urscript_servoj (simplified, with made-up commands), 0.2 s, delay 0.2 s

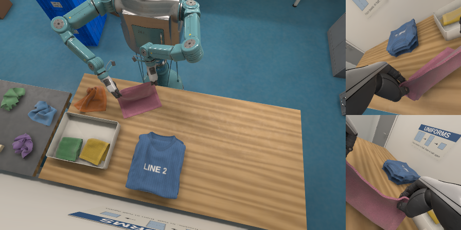R joints 87 51 -101 110 53 -30 48, 504 -116 937, 3 26 -97, 83 53 17, 0, tips 17 44 122, 22 55 125, 5 51 123. L joints 106 16 -114 125 66 -89 147, 379 68 944, -10 -13 -99, -82 -55 15, 0, tips 16 -46 122, 21 -56 125, 3 -53 124. Torso joints 326. Base. Camera 980 336 1982, -36 -8 -93, -20 98 -1
right: servoj([1.5105, 0.8830, -1.7639, 1.9173, 0.9286, -0.5294, 0.8360])
right: rq_move(255)
right: set_thumb([0.017, 0.044, 0.122])
right: set_index([0.022, 0.055, 0.125])
right: set_middle([0.005, 0.051, 0.123])
left: servoj([1.8456, 0.2829, -1.9980, 2.1804, 1.1502, -1.5467, 2.5676])
left: rq_move(255)
left: set_thumb([0.016, -0.046, 0.122])
left: set_index([0.021, -0.056, 0.125])
left: set_middle([0.003, -0.053, 0.124])
set_torso([0.326])
set_base([0.000, 0.000, 0.0000])

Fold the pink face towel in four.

right: servoj([1.4958, 0.9267, -1.8162, 1.9485, 0.9724, -0.5342, 0.7816])
right: set_thumb([0.020, 0.073, 0.105])
right: set_index([0.019, 0.032, 0.113])
right: set_middle([0.005, 0.042, 0.118])
left: servoj([1.7711, 0.2553, -2.0041, 2.1771, 1.1401, -1.4837, 2.6064])
left: set_thumb([0.020, -0.075, 0.105])
left: set_index([0.020, -0.031, 0.113])
left: set_middle([0.005, -0.044, 0.119])
